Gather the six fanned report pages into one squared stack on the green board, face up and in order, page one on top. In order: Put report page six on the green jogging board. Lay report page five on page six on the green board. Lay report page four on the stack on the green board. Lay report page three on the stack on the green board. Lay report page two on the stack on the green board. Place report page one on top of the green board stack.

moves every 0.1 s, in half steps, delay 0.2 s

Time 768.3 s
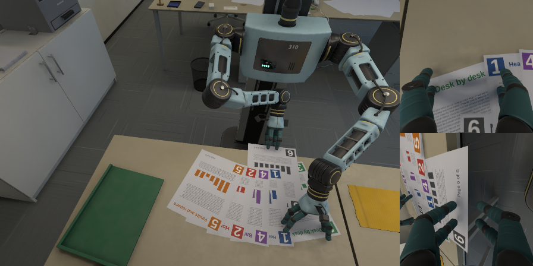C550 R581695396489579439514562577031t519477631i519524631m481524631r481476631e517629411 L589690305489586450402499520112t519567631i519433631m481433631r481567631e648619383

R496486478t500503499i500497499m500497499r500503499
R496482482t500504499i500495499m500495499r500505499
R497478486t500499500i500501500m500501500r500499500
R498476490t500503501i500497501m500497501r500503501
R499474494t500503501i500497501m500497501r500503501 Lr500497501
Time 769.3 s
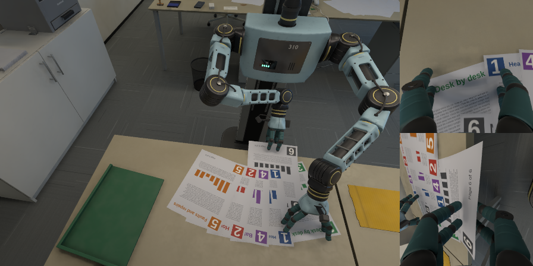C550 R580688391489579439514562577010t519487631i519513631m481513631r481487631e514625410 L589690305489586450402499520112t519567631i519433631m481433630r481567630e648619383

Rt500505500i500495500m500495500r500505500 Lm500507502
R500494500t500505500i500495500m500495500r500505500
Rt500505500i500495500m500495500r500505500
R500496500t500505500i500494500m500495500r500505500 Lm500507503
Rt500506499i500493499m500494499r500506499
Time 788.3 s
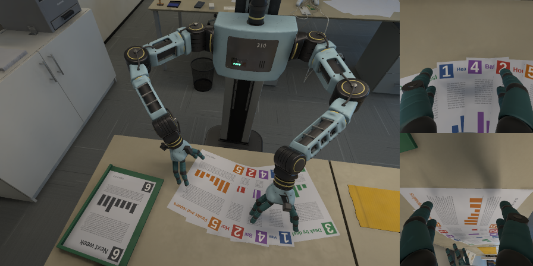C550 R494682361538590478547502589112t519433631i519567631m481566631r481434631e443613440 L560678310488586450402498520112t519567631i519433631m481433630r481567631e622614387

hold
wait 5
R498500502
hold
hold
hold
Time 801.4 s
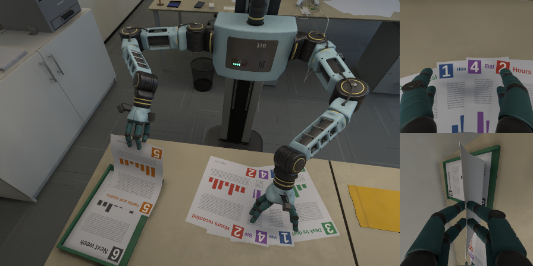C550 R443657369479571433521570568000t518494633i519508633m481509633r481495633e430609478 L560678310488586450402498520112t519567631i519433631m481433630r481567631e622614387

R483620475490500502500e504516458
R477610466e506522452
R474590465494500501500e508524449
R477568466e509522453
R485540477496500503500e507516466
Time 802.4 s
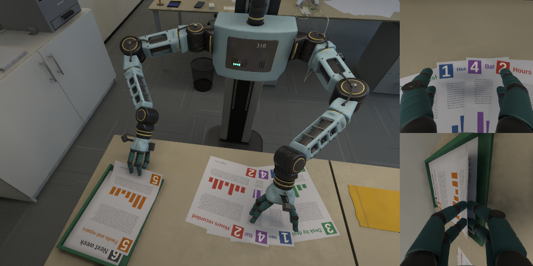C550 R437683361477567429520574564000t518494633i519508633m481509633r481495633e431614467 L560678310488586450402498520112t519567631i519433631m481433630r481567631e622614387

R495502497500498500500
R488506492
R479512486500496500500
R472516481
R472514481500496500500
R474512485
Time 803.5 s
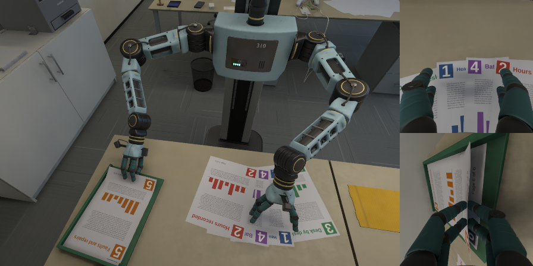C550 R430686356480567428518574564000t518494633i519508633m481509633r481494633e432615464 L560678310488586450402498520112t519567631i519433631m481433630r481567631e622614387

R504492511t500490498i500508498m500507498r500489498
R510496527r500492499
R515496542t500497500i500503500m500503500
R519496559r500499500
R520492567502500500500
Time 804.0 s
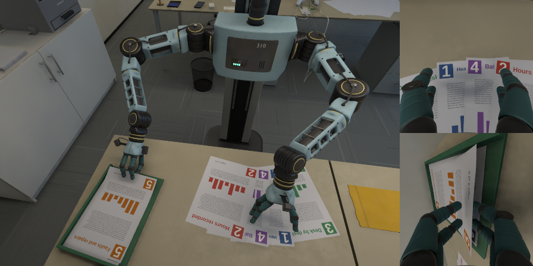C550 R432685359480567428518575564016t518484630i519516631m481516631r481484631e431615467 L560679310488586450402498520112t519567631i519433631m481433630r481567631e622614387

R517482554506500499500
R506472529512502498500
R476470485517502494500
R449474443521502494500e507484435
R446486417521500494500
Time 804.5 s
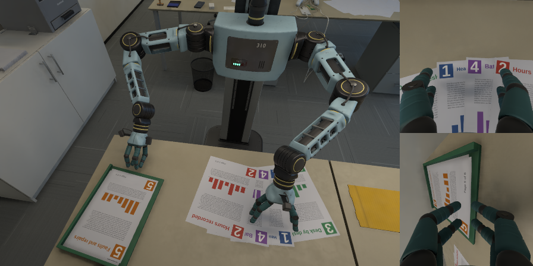C550 R433682368480570432519571568017t518483631i519516631m481516631r481484631e430613474 L560678310488586450402498520112t519567631i519433631m481433630r481567631e622614387

R457498411519500494500
R476502435
R490500463508502498500
hold
hold
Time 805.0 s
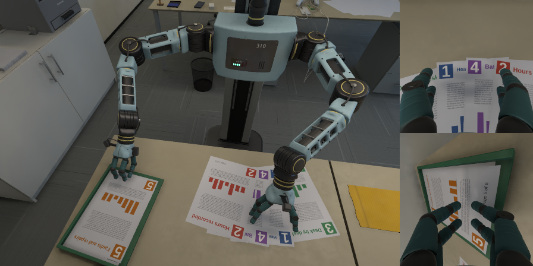C550 R425682354483579441522562575017t518483631i519516631m481516631r481484631e433612459 L560679310488586450402498520112t519567631i519433631m481433630r481567631e622614387

hold
hold
hold
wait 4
R505518503
R507536505500502500500
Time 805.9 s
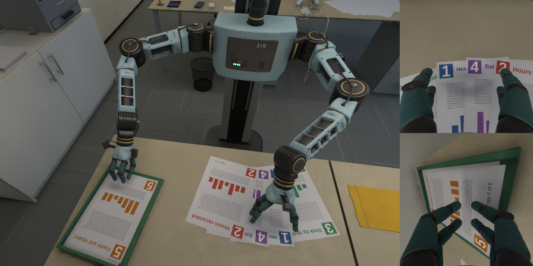C550 R425682353482579441523561576017t518483631i519516631m481516631r481484631e434612458 L560678310488586450402498520112t519567631i519433631m481433630r481567631e622614387

R507538505
R505530503
R498514502498502500500
R494506501500504500500
R490502502500506500500
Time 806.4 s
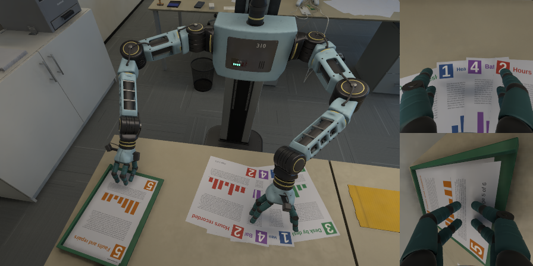C550 R425687353482579441523561575016t518483631i519516631m481516631r481484631e434614457 L560678310488586450402498520112t519567631i519433631m481433630r481567631e622614387

R487502499
R488502492
R491500488i500502501m500502501
R496498489i500503501
R496492493
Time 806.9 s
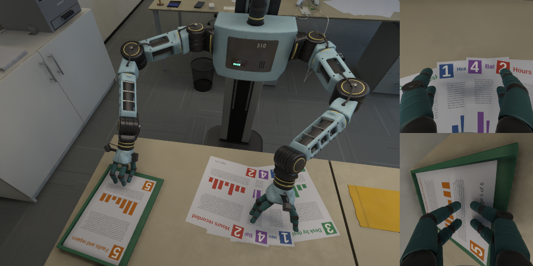C550 R423688353481579442526561575015t518483631i519514630m481515630r481484631e435614455 L560678310488586450402498520112t519567631i519433631m481433630r481567631e622614387

R497472496i500503501m500502501
R500452498i500503501m500502501
R502452500i500501500m500501500
Ri500499500m500499500
R502484502
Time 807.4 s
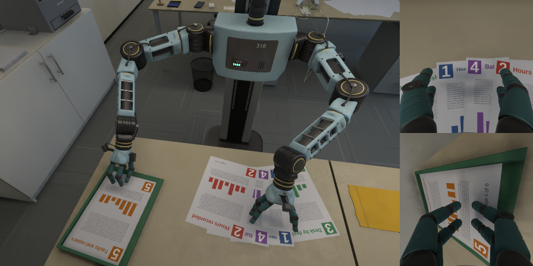C550 R422683351481579442526561575018t518483631i519517632m481517631r481484631e434613456 L560679310488586450402498520112t519567631i519433631m481433630r481567631e622614387

hold
hold
hold
R525492503502500498500t500494500i500506499m500507499r500494500 L500500500500502500500t500504497i500496498m500496498r500504498
R552486503505498495500t500482500i500518499m500519499r500482500 L498500498500504500500
R586476502508496490500t500472500i500529500m500529500r500471500 L493504497500506500500t500503498
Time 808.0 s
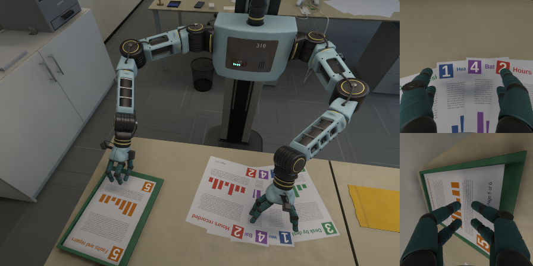C550 R423681351481579442526561575019t518482631i519517631m481517631r481483631e434612456 L560678310488586450402498520112t519568630i519432630m481432630r481568630e622614387

R611470501512494487500t500465500i500536500m500536500r500464500e506480480 L489504494500508500500
R627468502513494483500t500467500i500534500m500533500r500466500 L487506495500510500500
R636470504515492483500i500524499m500524499r500476499 L484506493500512500500
R640478504517492482500 L486506493498512500500
R642484503516492480500 L486506493498512500500
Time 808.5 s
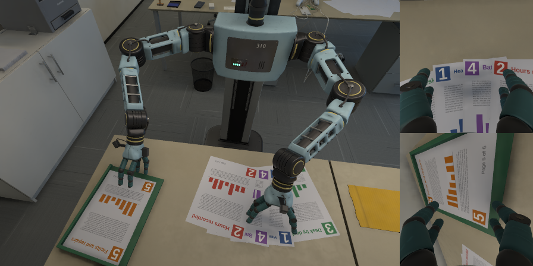C550 R443676351489584447528554580108t518436632i519561632m481560632r481439632e435609454 L557680308486586451403498525112t519571628i519429629m481430629r481571629e620615387

R644492503516492480500 L485506495498512500500
R644496505514492481500 L487506495500512500500
R644500505516492480500 L486504493500512500500
R642502505514492481500e536498439 L486504493500512500500
R642502503514492481500 L484506493500510500500
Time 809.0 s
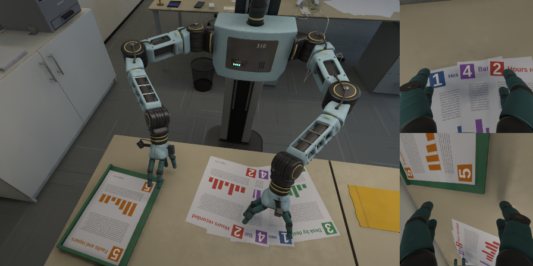C550 R471675352503590456530541586112t518434631i519566631m481566631r481434631e439609445 L554681307482586452406499533112t519571628i519429629m481429629r481571629e617617387

R642504503515492483500 L484506493498510498500
R642504505517492482500 L485506495498510498500
R642504505516492480500 L487506495498512498500
R642502505514492481500 L489504494500510500500
R642502503514492481500 L489502496500508500500
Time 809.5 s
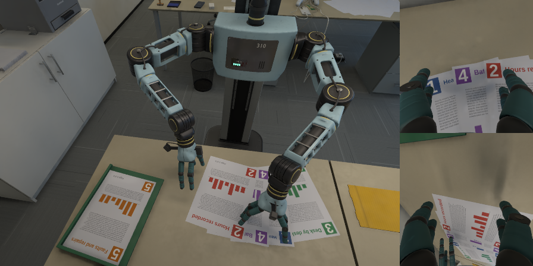C550 R499676352516593466530528591112t518434631i519566631m481566631r481434631e448609433 L551683305479586453408500540112t519571628i519429629m481429629r481571629e612618387

R642504503514492481500
R642504503514492481500e576514443
R642506503514492481500 L500500502
R641504501514492481500
R640506497512492481500
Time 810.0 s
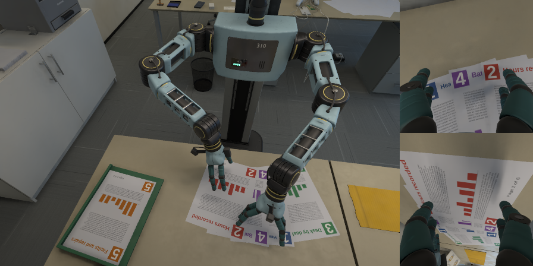C550 R527677352529593477528515595112t518434631i519566631m481566631r481434631e461612422 L549683304477586454410499543112t519571628i519429629m481429629r481571629e609619387

R640510493512492481500
R638516484511494483500
R632522475509494486500 L501498504
R612524468508496490500
R590522469505498493500
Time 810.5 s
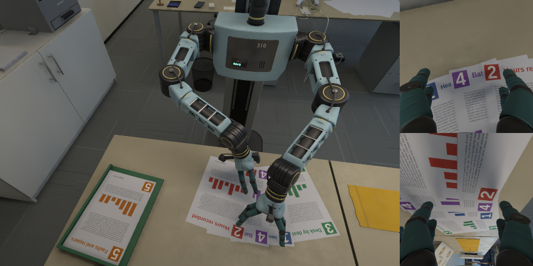C550 R554679350541590487524503597112t518434631i519566631m481566631r481434631e482617414 L549683304477586454410500543112t519571628i519429629m481429629r481571629e609619388

R555516478
R528508488499500496500
hold
hold
R498500502
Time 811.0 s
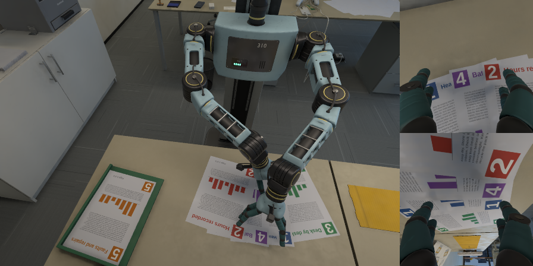C550 R566682345544589490523500597112t518434631i519566631m481566631r481434631e497621412 L549683304477586454410499543112t519571628i519429629m481429629r481571629e609619387

hold
hold
hold
R496498503 L499498504
R495498505 L497496505
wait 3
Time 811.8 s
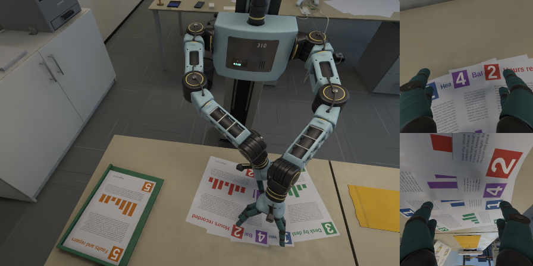C550 R566683345545589490523500597112t518434631i519566631m481566631r481434631e496621412 L549683304477586454410499543112t519571628i519429629m481429629r481571629e609619387

L501498504
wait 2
R500518502 L501520504500502500500
R501538504 L501538504
R501544504500502500500 L501544504500502502500
R501538504 L498536502
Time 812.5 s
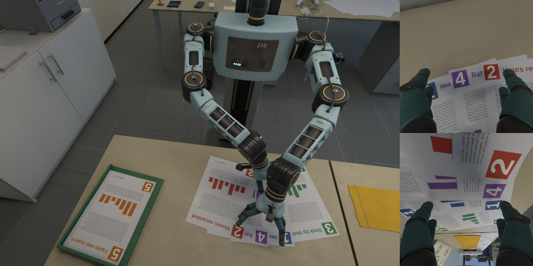C550 R566685345545589490523500597112t518434631i519566631m481566631r481434631e497622412 L549685304477586454410499544112t519571628i519429629m481429628r481571629e609620388

R499528504 L498526502501500504500
R499520504 L498516502
L500510502
R498512502
Rt501501500 Lm500502501
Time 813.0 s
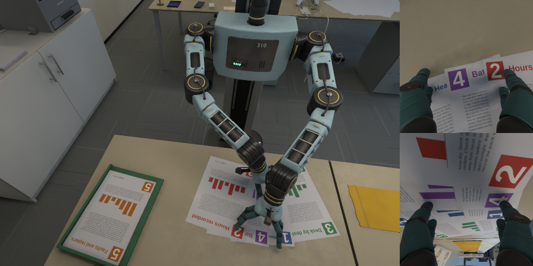C550 R566690346545589489524500597112t518433631i519566631m481566631r481434631e499625413 L549690304476586454410498544112t519571628i519429629m481428628r481571629e606623389

hold
Ri500501500
Rt502502500 Lm500502502
Rt502502501 Lm500503502
hold
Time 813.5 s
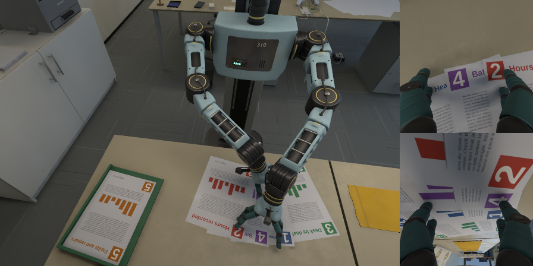C550 R566690346545589490524499597112t518433630i519565631m481566631r481434631e499625413 L549690304476586454410499544112t519571628i519429629m481428628r481571628e606623389

Rt502503501
R503512516i500502500
R508512531
R518512556 Lm500504502r500499500
R526514576t501503502i500506498
R531516590t499501501i500513495
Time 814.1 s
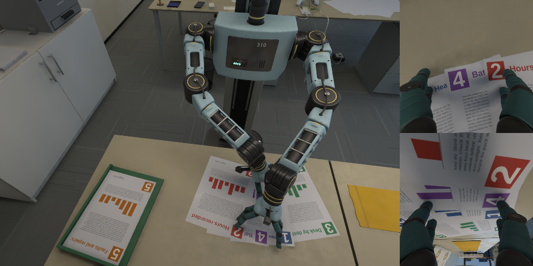C550 R567689350544589490524499597103t520435631i519555635m481566631r481434631e496624413 L549690304477586454410499544112t519571628i519429629m481428628r481571628e606623389

R536518595496502501500t499499500i500519493 Lm500505502
R539518588496510501500t499498499i500523492
R540514582498520500500i500520492 Lm500505502
R540512575500526498500i500515493 Lm500505502r500498501
R540508573500526498500t500505502
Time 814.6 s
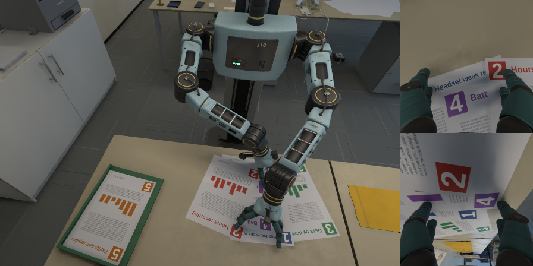C550 R572690364543589487528500596112t518429629i519569630m481566631r481434631e488622413 L549690304477586454410499543112t519571628i519429629m481428628r481571628e606623389

R535506568502520498500t500508504i500502499 Lm500505502
R527502560t501511505i500495503e502488498 Lr500498501
R519482543t501512505i500491505e503480495 Lm500506503
R510462529504502499500t501513505i500491504 L500508502500502502500
R498444521499500504500t501510504 Lr500499501
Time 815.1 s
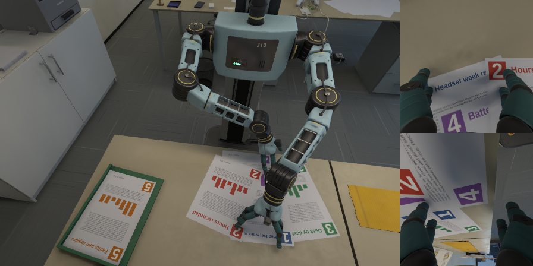C550 R578690376541589481539502592112t518431630i519573628m481566631r481434631e488619413 L549690304477586454410499544112t519571628i519429629m481429628r481571628e606623389

R486438523492498512500t500506500i500491501m500494500r500506500
R477454535484498522500t500508498i500486501m500488500r500512500
R469476547478498531500i500487500m500488500r500512500
R462494553475498536500t500508499i500488500m500489500r500511500 Lr500498501
R460502555473498536500t500510500i500489500m500489500r500511500
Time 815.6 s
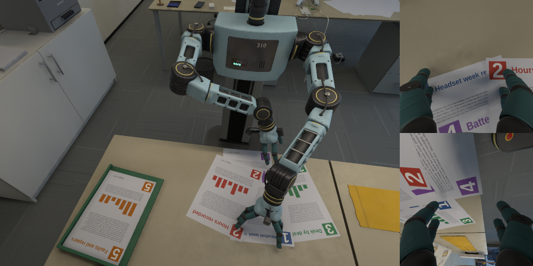C550 R576681382533591475538511592094t519446632i519556631m481556631r481444631e486610412 L549690304477586454410500544112t519571628i519429629m481429628r481571629e606623389

R458504556471498539500t500511500i500488500m500488500r500511500
R458506556471498539500t500511500i500488500m500489500r500511500
R459506558469498539500t500511500i500489500m500489500r500511500 Lm500506503
R459508558469498539500t500511500i500488500m500488500r500511500
R459506558469498539500t500510500i500488500m500488500r500511500
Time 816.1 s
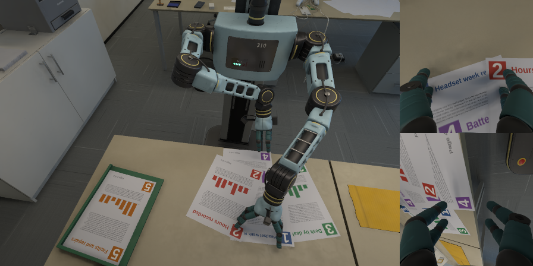C550 R568681392511590458531537588062t519462632i519540631m481541631r481459631e492602412 L549690304477586454410499544112t519571628i519429629m481429628r481571629e606623389

R458506556471498537500t500505500i500495500m500495500r500505500
R463506549474498534500t500503500i500495500m500495500r500505500
R469504539479498527500t500504499i500496499m500496499r500504499e556490505
R481504524486500519500t500507498i500490498m500490498r500510498
R489502515t500500499i500499500m500499500r500502500 Lm500507503
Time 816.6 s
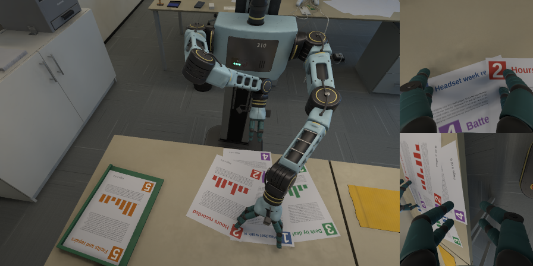C550 R559682403491580441518560578039t519473631i519528631m481529631r481470631e503599412 L549690304477586454410500544112t519571628i519429629m481429629r481571629e606623389

Rt500497500
Rm500503501
hold
R500500500
hold
hold
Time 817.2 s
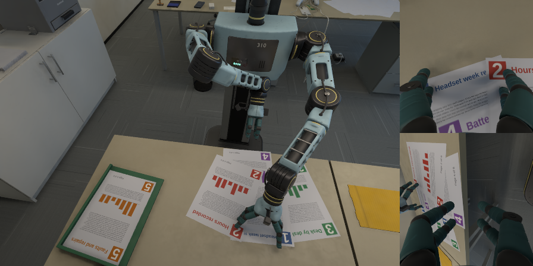C550 R558683404488579439516562577040t519471631i519528631m481528631r481472631e506599412 L549690304477586454410500544112t519571628i519429629m481429629r481571629e606623389

R502500498
R502502498
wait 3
R505482485507498494500t500494501i500507500m500506500r500494500 L500490500
R510464469512496489500t500482501i500518500m500518500r500482500 L500474502t500504498i500496497m500503500r500502498
R517450445520492479500t500472500i500529500m500529500r500471500 L504468507m500502500r500503498
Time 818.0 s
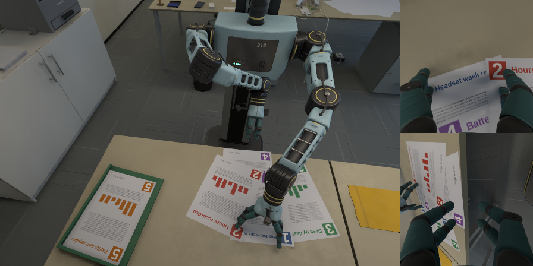C550 R559683403488579440516562577041t519471631i519528631m481528631r481472631e505599412 L549690304477586454410500544112t519571628i519429629m481429629r481571629e606623389

R522450430527488474500t500469499i500531500m500531500r500469500 L508472517t500503498i500497498m500497498
R526460417530486469500i500523499m500523499r500477499 L514478528m500494497
R528474410532486467500t500490499 L520484537500500500500r500502499
R527488406531486465500 L522486538m500496498
R527496406533486464500 L523488540500500498500
